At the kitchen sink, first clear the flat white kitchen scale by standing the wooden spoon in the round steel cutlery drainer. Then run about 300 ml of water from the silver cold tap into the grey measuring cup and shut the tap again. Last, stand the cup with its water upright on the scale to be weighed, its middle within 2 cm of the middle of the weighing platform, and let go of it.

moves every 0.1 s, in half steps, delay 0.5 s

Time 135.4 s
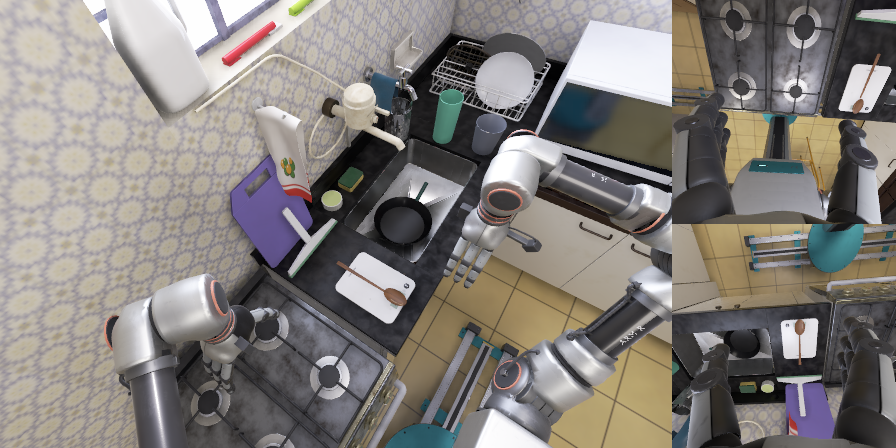C558 R559670333499600500441499419126t500425645i523574647m500574647r477574647e635635306 L442663284500600500559500581126t500576645i523426647m500426647r477426647e456630205

hold
R500494500 L500494500
R500480500e500482500 L500480500e500482500
R500464500e500464500 L500464500e500464500
R500456500e500456500 L500454500e500456500
R500454498e500456498 L500454498e502458502
R500460500e500460500 L500460500e500460500
R500474500e504468502 L500474500e496462496
R500490500
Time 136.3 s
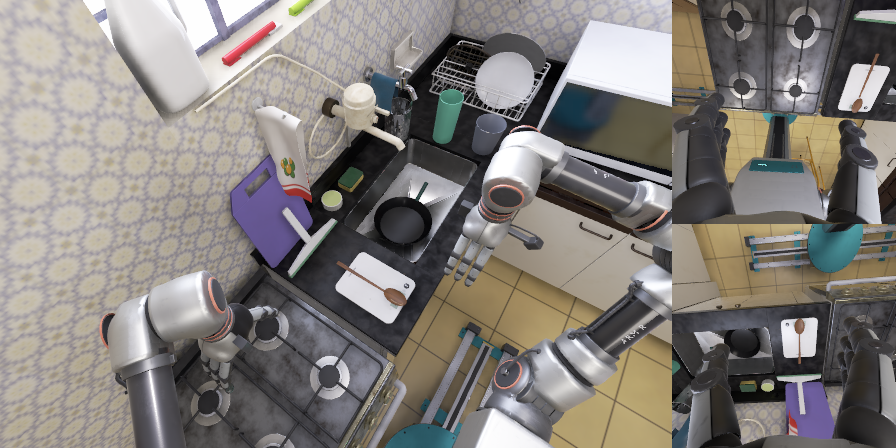C558 R559666333499600500441499419126t500425645i523574647m500574647r477574647e635633306 L442660284500600500559500581126t500576645i523426647m500426647r477426647e456628205

hold
hold
hold
L500498500
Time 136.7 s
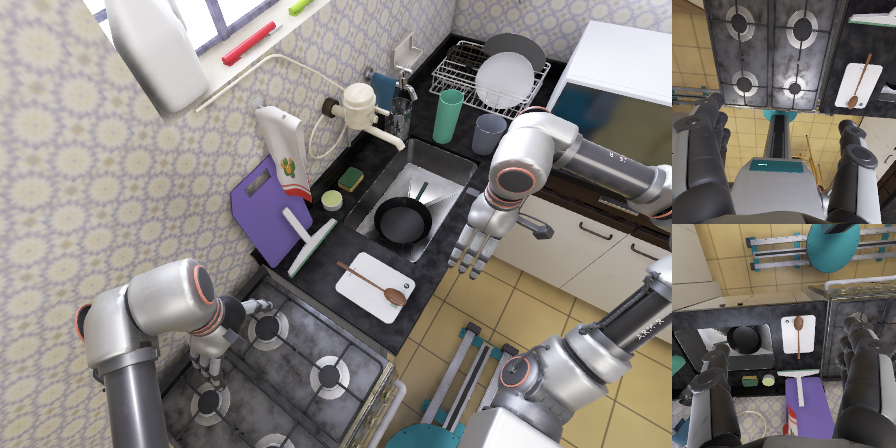C558 R559657333499600500441499419126t500425645i523574647m500574647r477574647e635624305 L442650284500600500559500581126t500576645i523426647m500426647r477426647e456619206

Ri500501500r500501500
Ri500507497r500507497
Ri500516492r500516492
Ri500518490r500518490
Ri500520487r500520487
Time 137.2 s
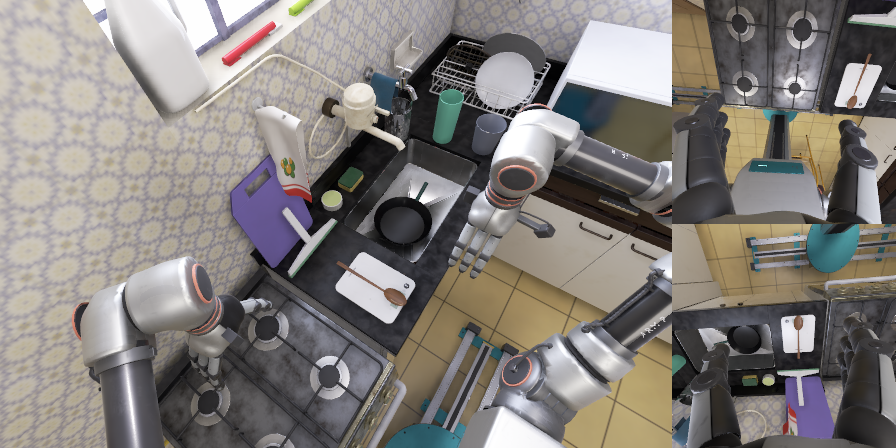C558 R559657333499600500441499419126t500425645i523574647m500574647r477574647e635622306 L442650284500600500559500581126t500576645i523426647m500426647r477426647e456616205

Ri500514490r500514490
Ri500510492r500510492
hold
hold
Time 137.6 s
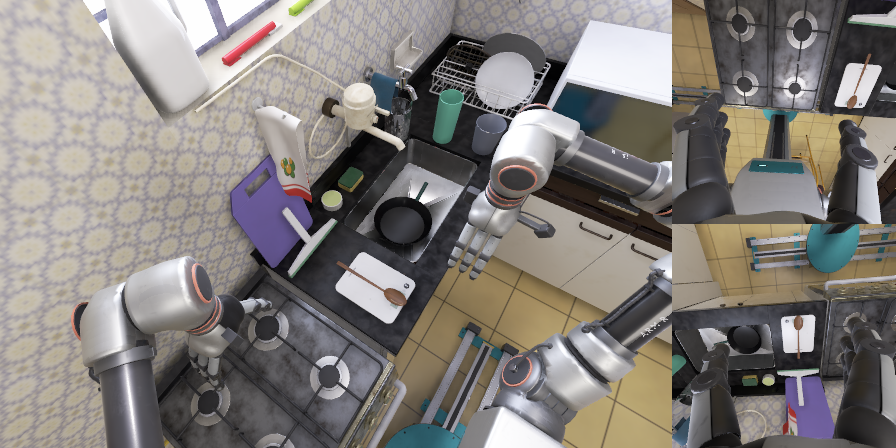C558 R559657333499600500441499419126t500425645i523577645m500574647r477577645e635622306 L442650284500600500559500581126t500576645i523426647m500426647r477426647e456616205

R502516504500484500500t500504500m500496500 L491498487513506509500t500496500i500504500m500504500r500504500e481484453
R503534508500466500500t500510500m500491500 L482496473529514520500t500497502i500502501m500502501r500502501e469466402
R505548508500452500500t500512500m500489500 L475492458542520531500t500489504i500506502m500506502r500506502
R507560511500442500500t500510499m500489499 L469490450549524538500t500498500i500501500m500501500r500501500
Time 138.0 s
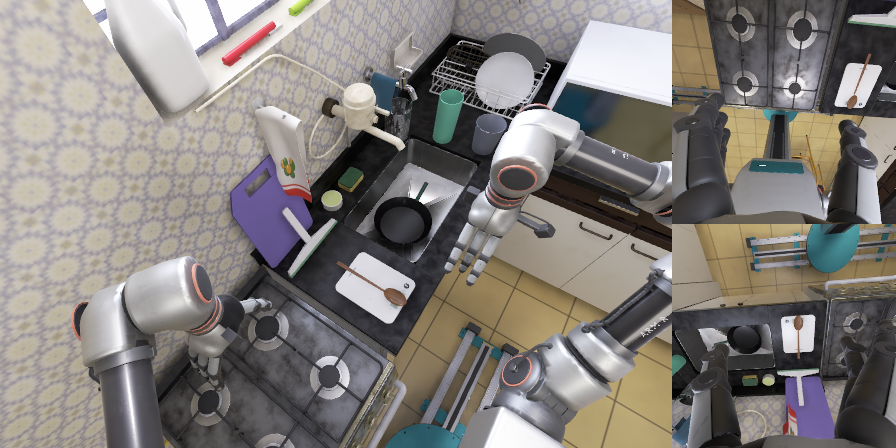C558 R559657333499600500441499419126t500424645i523600631m500574647r477600631e635622306 L442650284500600500559500581126t500576645i523426647m500426647r477426647e456616205

R507568513500434500500t500508499m500489499e516548533 L468490444557528540500t500493502i500504501m500504501r500504501e448500330
R507574517500430498500t500507500m500489500e514544527 L464492443561530542500t500487503i500507502m500507502r500507502e444526326
R505574516500430498500t500506500m500488500e512544523 L458494443561530544500t500503498i500499499m500499499r500499499e456544334
R505572516500430500500t500507500m500487498e512552527 L460496445559528542500t500502499i500499499m500499499r500499499e451572350
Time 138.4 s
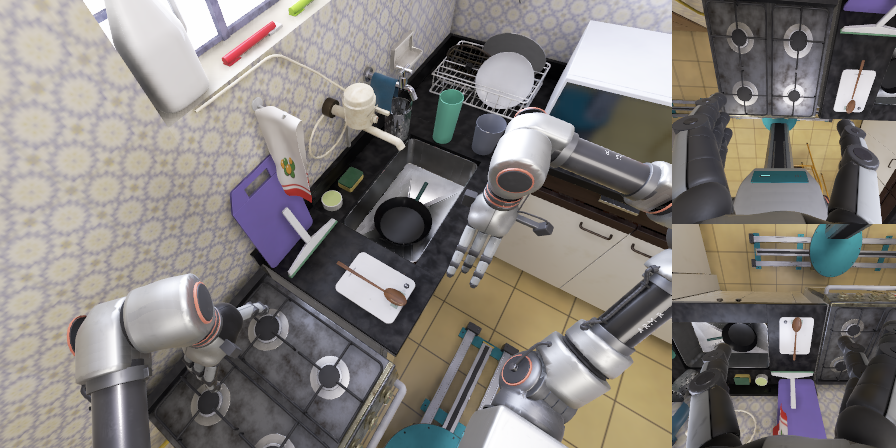C558 R559661334499600499452499412123t500429645i523602629m500569647r477602629e636625309 L440650282493599510563496578126t500573645i523429647m500429647r477429647e452613195

R507566515502436500500t500507500m500488494 L466496449553526538500t500496500i500502500m500502500r500502500e453586372
R505558514502446498500t500508500m500487488e507540519 L469496458548524535500t500503498i500498499m500498499r500498499e467580393
R505544512500460498500t500509500m500488487e506510500 L476498468536518527500t500497500i500502500m500502500r500502500
R504530506500472498500t500509497m500489490e504504498 L484502477525512518500t500507498i500497499m500497499r500497499
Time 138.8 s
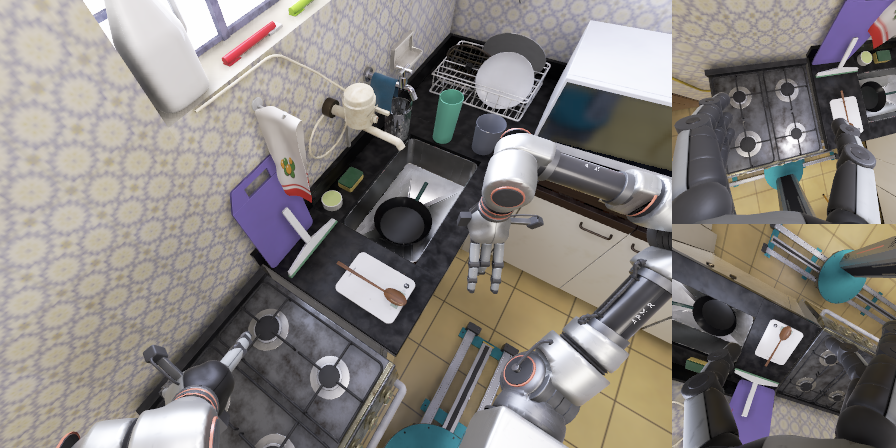C558 R561676337499600499500499400097t500440645i523602629m500555646r477602629e640638318 L432647271470579553580490560115t500566648i523433648m500433648r477433648e443612158

R502514502500484500500t500510494m500490495 L491502487513506509500t500505498i500498499m500498499r500498499
R502504502t500510490m500491498
Rt500510488m500494500
Rt500511489m500495500
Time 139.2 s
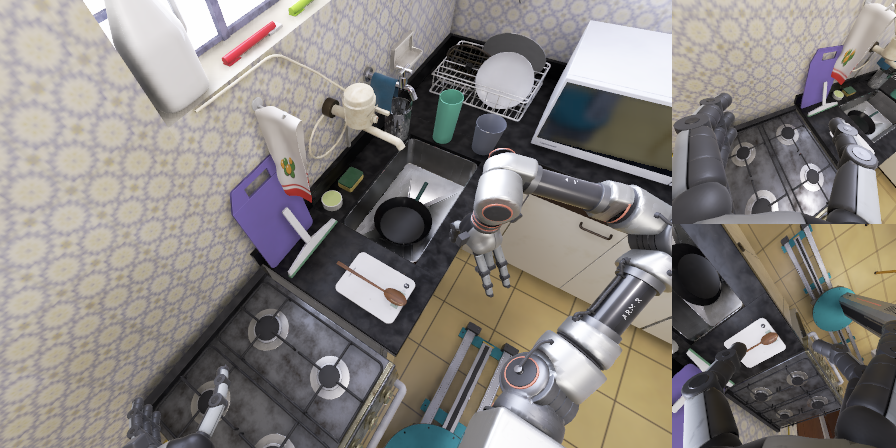C558 R562690340500600499547500412073t500447645i523602629m500538641r477602629e642649323 L424645261466539585592496538113t500564648i523434648m500434648r477434648e434628129

Rt500509493
Rt500508497
Rt500506499
Rt500506500
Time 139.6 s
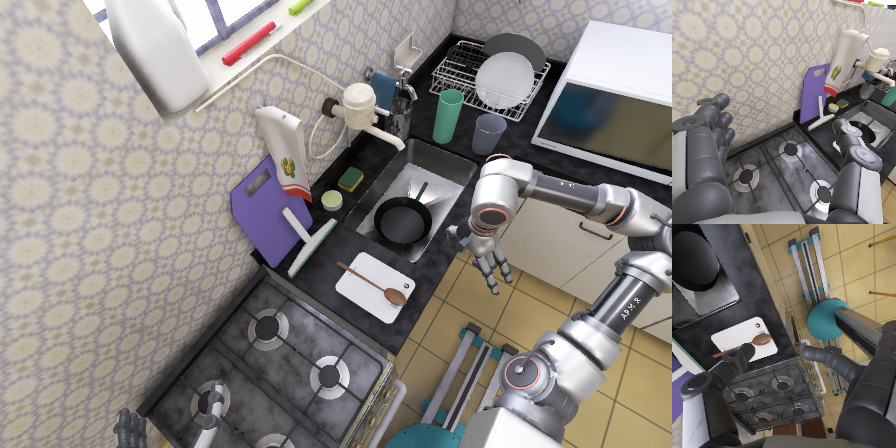C558 R563694341500600499559499419051t500457642i523602629m500526631r477602629e643650323 L422645257469526591595500533119t500569646i523432647m500432647r477432647e432635122

R500502502t500503500m500498499
R496506506498498502500t500504499i500497503m500495498r500497503
R491514509493492508500t500503500i500501500m500500499r500501500
R487522515491488511500t500501499i500499500m500498499r500499500
